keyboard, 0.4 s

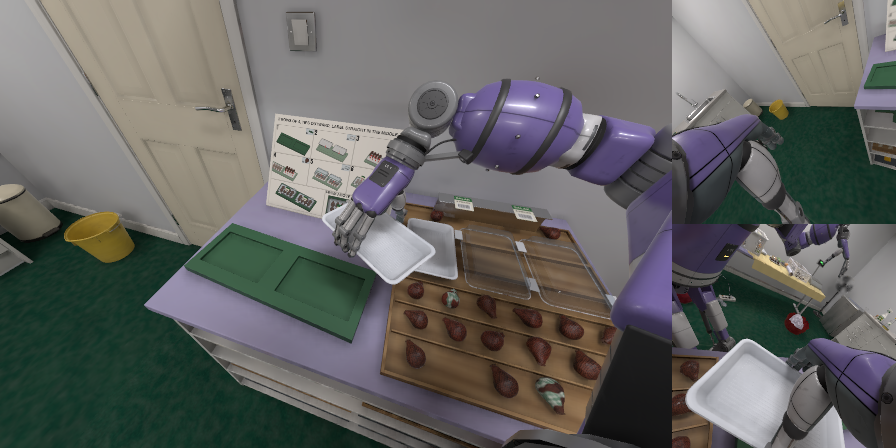R 74 309 307, 1 100 1, -80 1 -60, 96, tips 15 -21 118, 21 109 123, 4 109 123, -13 114 117. L -531 171 -141, 0 100 0, 57 0 -82, 96, tips 15 12 123, 21 -106 124, 4 -106 125, -13 -107 122. Base. Head -34 42. Camera 1285, 0 67 74, 100 0 0

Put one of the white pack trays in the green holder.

R> a63 f54 s3 q16
